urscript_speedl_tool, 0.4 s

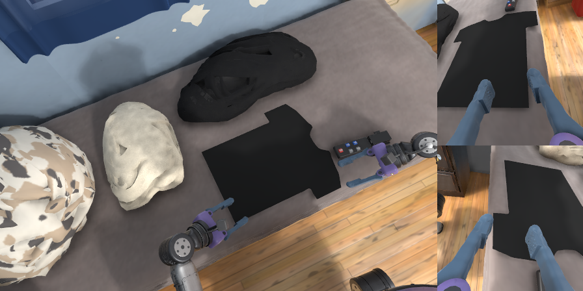R 327 865 296, -84 52 -19, -21 1 98, 50. L -8 860 184, 67 52 53, 59 5 -81, 50. Camera 953, -6 91 42, 100 6 0

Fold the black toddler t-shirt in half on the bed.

speedl(in_tool([-0.035, -0.023, 0.060, 0.01, -0.13, -0.12]), a=5) # right
rq_move(127) # right
speedl(in_tool([-0.042, 0.021, 0.070, -0.08, -0.12, 0.00]), a=5) # left
rq_move(127) # left
